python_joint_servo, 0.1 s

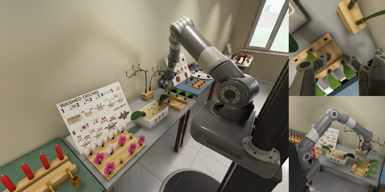R joints 11 55 -39 87 35 60 -49, 601 -362 120, 15 3 -99, 80 -59 10, 34, tips 0 -30 176, 30 119 162, 0 27 178, -30 124 157. Torso joints 753. Base. Camera 24 621 642, 56 -67 -48, -76 -65 3
arm.servo_j([0.190, 0.952, -0.675, 1.515, 0.605, 1.040, -0.860])
arm.gripper.move(0.034)
arm.move_thumb(0.000, -0.030, 0.176)
arm.move_index(0.030, 0.119, 0.162)
arm.move_middle(0.000, 0.027, 0.178)
arm.move_ring(-0.030, 0.124, 0.157)
torso.move(0.753)
base.move(0.000, 0.000, 0.000)

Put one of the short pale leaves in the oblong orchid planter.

arm.servo_j([0.329, 1.020, -0.603, 1.355, 0.499, 1.137, -1.157])
arm.move_index(0.030, 0.123, 0.158)
arm.move_middle(0.000, 0.028, 0.178)
arm.move_ring(-0.030, 0.124, 0.158)
torso.move(0.752)
base.move(0.000, 0.000, -0.001)
